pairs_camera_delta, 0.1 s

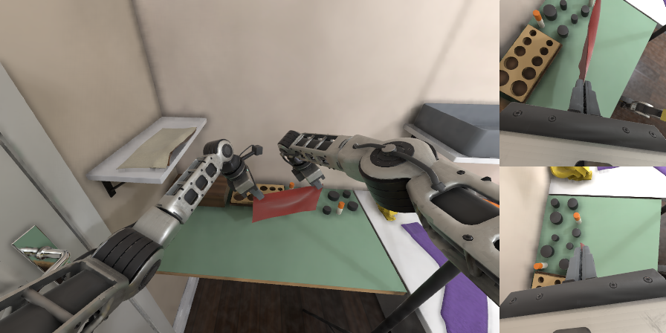R 233 62 655, 56 60 58, 24 55 -80, 2. L 31 91 614, 53 61 58, 25 55 -80, 2. Base. Head 0 34. Camera 615, 0 -83 -56

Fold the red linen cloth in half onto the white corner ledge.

R: position x=+3 y=+0 z=-1 rotation rx=+0.1 ry=-0.1 rz=+0.1 grip=-2 | L: position x=+3 y=+0 z=+0 rotation rx=+0.0 ry=-0.2 rz=+0.2 grip=-2 | base forward=+0 left=+0 turn_left=+0.0 | head pan=+0.1 tilt=+0.0
